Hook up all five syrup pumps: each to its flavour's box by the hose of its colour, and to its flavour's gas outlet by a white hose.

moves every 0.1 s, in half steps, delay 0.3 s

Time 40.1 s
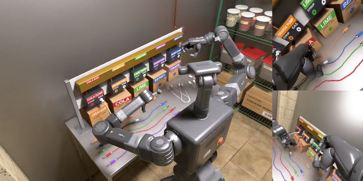C540 R568663518454588488414459530018t516524607i517570608m506543574r490540566l478539559e656691505 L495741486500600500551500414018t517476607i517430607m506457574r490460566l479461560e447708411

hold
hold
hold
hold
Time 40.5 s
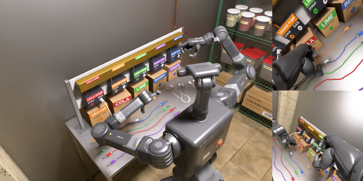C540 R566663516455588488413459529018t516524607i517570608m506543574r490540566l478539559e655691504 L494741484501600501551500414018t517476607i517430607m506457574r490460566l479461560e447708411

hold
hold
L491512500
L483528502
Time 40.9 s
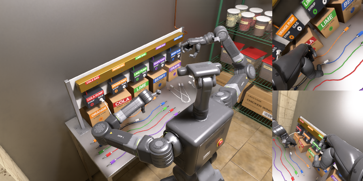C540 R567663517454588488413459529018t516524607i517570608m506543574r490540566l478539559e656691504 L494741485501600500551500414018t517476607i517430607m506457574r490460566l479461560e447708411

L474550502
L470566501
L475572501
L487566500
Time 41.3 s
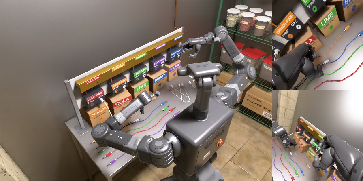C540 R567663517454588488413459529018t516524607i517570608m506543574r490540566l478539559e656691504 L492745485501600500551500414018t517476607i517430607m506457574r490460566l479461560e447710410

L494550499
L496536498e503512495
L498516499
hold
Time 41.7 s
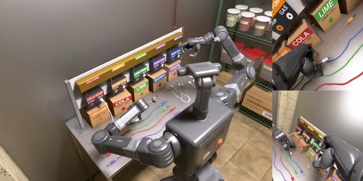C540 R566663517455588488413459529018t516524607i517570608m506543574r490540566l478539559e656691504 L488760486501600500551500414018t517476607i517430607m506457574r490460566l479461560e447717405

hold
hold
L493510505499496502500
L486520511499490502500
L486526511497486501500
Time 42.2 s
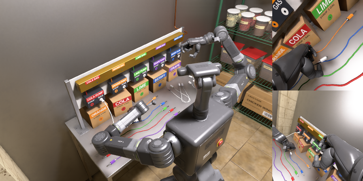C540 R567663517454588488413459529018t516524607i517570608m506543574r490540566l478539559e656691504 L487763486501600500551500414018t517476607i517430607m506457574r490460566l479461560e447719404

L489526508498486504500
L491532504498488504500
L494536504499490502500
L496532500
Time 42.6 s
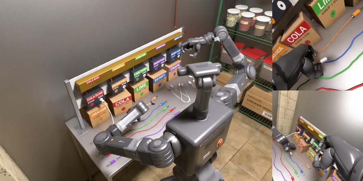C540 R566663517455588488413459529018t516524607i517570608m506543574r490540566l478539559e656691504 L485767488500600499557499418018t517476607i517430607m506457574r490460566l479461560e448721405

L498524499
L499514497
hold
hold
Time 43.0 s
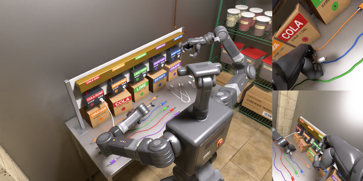C540 R567663517455588488413459529018t516524607i517570608m506543574r490540566l478539559e656691504 L484774489498600498561500421018t517476607i517430607m506457574r490460566l479461560e451724407

hold
L498498499
Lt500497500i500502501
Lt500495500i500504501
Li500505500
Li500505500
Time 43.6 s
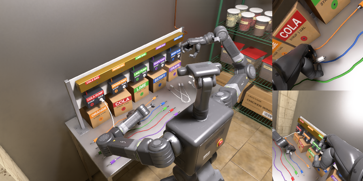C540 R567663517454588488413459529018t516524607i517570608m506543574r490540566l478539559e656691504 L484776489498600498561500421018t517476607i517430607m506457574r490460566l479461560e451725406

Lt500498500i500505500
Li500505500
Lt501498500i501505500
Lt501497500i501505500
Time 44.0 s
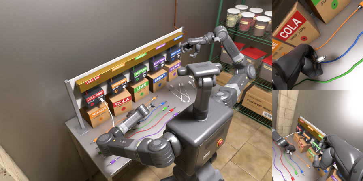C540 R567663517455588488413459529018t516524607i517570608m506543574r490540566l478539559e656691504 L484776489498600498561500421010t517471607i517436608m506457574r490460566l479461560e451725406

Lt500496500i501505500
Li501506500
Lt500500498i500502498r500500499l500500499
Lt500497497i500504496m500500498r500500498l500500498
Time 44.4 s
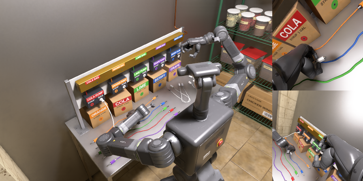C540 R567663517455588488413459529018t516524607i517570608m506543574r490540566l478539559e656691504 L484776489498600498561500421004t518469607i519441608m506457574r490460566l479461560e451725406

Lt501494496i501505496m500500497r500500497l501500497
Lm500500497r500500497
Lm500500497r500500497l501499497
Lm500500497r500500497
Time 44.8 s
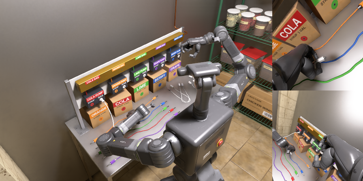C540 R567663517455588488413459529018t516524607i517570608m506543574r490540566l478539559e656691504 L484776489498600498561500421003t518468606i518443607m506457573r490460565l479461558e451725406

L499498497501500498500m500500497r500500497l500500498
L499502497506500492500m500500497r500500497l500500498
L499506497512500486500e489506474
L497510496515500480500m500500497r500499497l500499498
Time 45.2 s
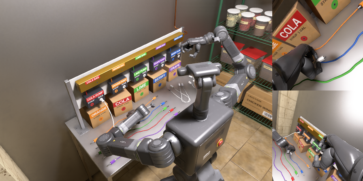C540 R567663517455588488413459529018t516524607i517570608m506543574r490540566l478539559e656691504 L484776489498600498561500421002t519467606i519442607m506457569r490460561l479460555e451725406

L497510496515500480500
L497512496515500480500t499497498m500500497l500499498
L497514496514500482500
L497510496511500488500t500495498i501508497m500499498r499499499l500499499
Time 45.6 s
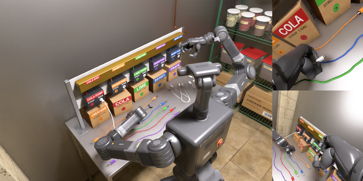C540 R567663517455588488413459529018t516524607i517570608m506543574r490540566l478539559e656691504 L484777489509599507561500421002t519466606i519442607m506457566r490460558l479460553e449726402

hold
L498508499
Lm500499500r500498499
hold
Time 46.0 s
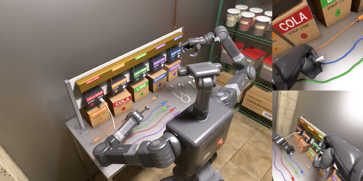C540 R567663516454588488413459529018t516524607i517570608m506543574r490540566l478539559e656691504 L484778489519597515561500421002t519466605i519442608m506456563r490459557l478459551e448729395

Lt500491496i502512494m500500501r500499500
Lt501486493i503516491
hold
Li503516491m500500499
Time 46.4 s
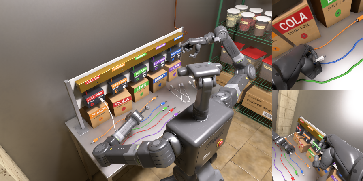C540 R567663516454588488414459529018t516524607i517570608m506543574r490540566l478539559e656691504 L484778489519597515561500421003t519466605i519442608m506455563r490457556l478458551e448729394

hold
hold
L498488499
L497468496
L495446497e488472505
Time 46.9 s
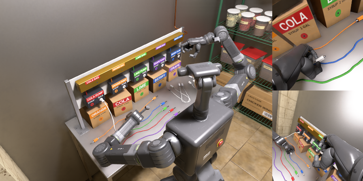C540 R567663516454588488413459529018t516524607i517570608m506543574r490540566l478539559e656691504 L484778489519597515561500421002t519466606i518443608m506455563r490457556l478458551e448729394

L492434494500498500500e484464505
L489426490500492496500
L485422486498484490500
L481418484497476487500
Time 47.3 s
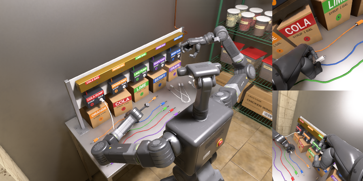C540 R566663517455588488413459529018t516524607i517570608m506543574r490540566l478539559e656691504 L484772489519597515561500421002t519466606i518443608m506455563r490457556l478458551e446727395

L480420483498472486500
L478424482499468484500e490466502
L474424480498466483500
L474428480498466483500
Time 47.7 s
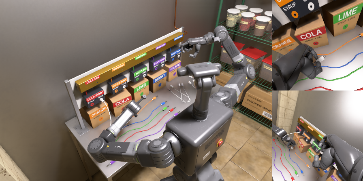C540 R566663517454588488413459529018t516524607i517570608m506543574r490540566l478539559e655691504 L481754486524596517571495430002t519466607i518443608m506455563r490457556l478458551e443720395

L474434480498466483500
L476440481498466483500
L475440483498466481500
L473442482498464481500
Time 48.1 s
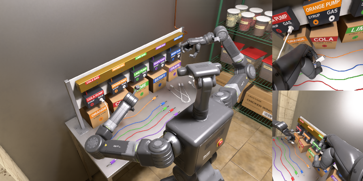C540 R566663517454588488413459529018t516524607i517570608m506543574r490540566l478539559e656691504 L476739482530593523585485449002t519466607i518443608m506455563r490457556l478458551e441714395

L474444480498466483500e493460501
L476446481498466483500e487440491
L475446483498466483500e487430486
L472448484498466483500e489432483
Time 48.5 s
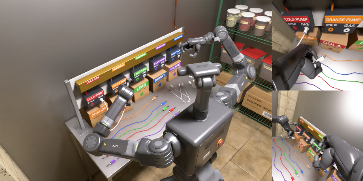C540 R566663517454588488413459529018t516524607i517570608m506543574r490540566l478539559e656691504 L471727479536588530592472472002t519466607i518443608m506455563r490457556l478458551e440709395

L472448484498466483500e490434479
L472450484498466481500e495434479
L473450486498466481500e497440480
Re500502500 L472454488498466483500e500448487
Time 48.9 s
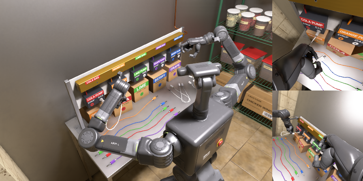C540 R566663517454588488413459529018t516524607i517570608m506543574r490540566l478539559e656691504 L467717477538585537592462493002t519466607i518443608m506455563r490457556l478458551e438696392

L471454487498466483500e505452487
L469452491499466484500e505456491
L470458493499466484500e505462494
L468460497498468483500e506464496
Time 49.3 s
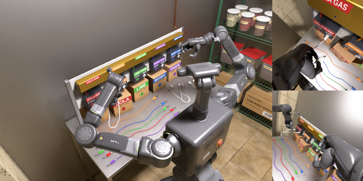C540 R567663517455588488413459529018t516524607i517570608m506543574r490540566l478539559e655692504 L461707474538581545585450516002t519466607i518443608m506455563r490457556l478458551e437684389

L466460500498470483500e508462497
L465464507498472486500e510464503
L461470514499476488500e510474512
L465478520501486494500e509484518
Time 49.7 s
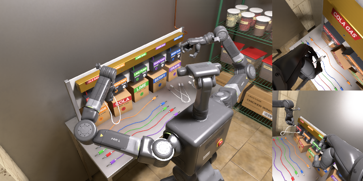C540 R566663517454588488413459529018t516524607i517570608m506543574r490540566l478539559e656691504 L454696474535576554570440538002t519466607i518443608m506455563r490457556l478458551e438675387

L468488522501494498500
L481496515
hold
hold
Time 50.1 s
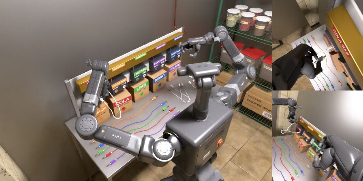C540 R566663517455588488413459529018t516524607i517570608m506543574r490540566l478539559e656691504 L447691477533574559560436548002t519466607i518443608m506455563r490457556l478458551e440669389

hold
hold
L491498504498502499500
L484498514498506499500
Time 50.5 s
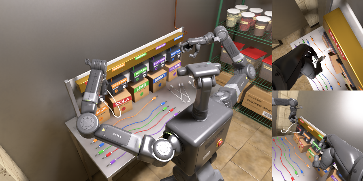C540 R566663517455588488413459529018t516524607i517570608m506543574r490540566l478539559e656691504 L445691479532574559560436548002t519466607i518443608m506455563r490457556l478458551e441669391

L478498520496510498500
L478498520497512496500
L479496519497512496500
L480496517496510498500
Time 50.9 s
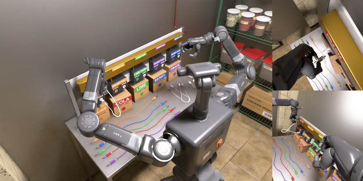C540 R566663517454588488413459529018t516524607i517570608m506543574r490540566l478539559e656691504 L444691480534574558560436547002t519466607i518443608m506455563r490457556l478458551e441669393

L484498514498506499500
L488498510
L490498506
L491498504
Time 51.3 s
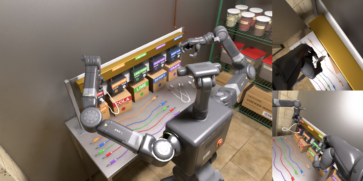C540 R566663517455588488413459529018t516524607i517570608m506543574r490540566l478539559e656691504 L439690485540575552563436544002t519466607i518443608m506455563r490457556l478458551e443668398

L494498504
L494498504
L493498505
L492500507
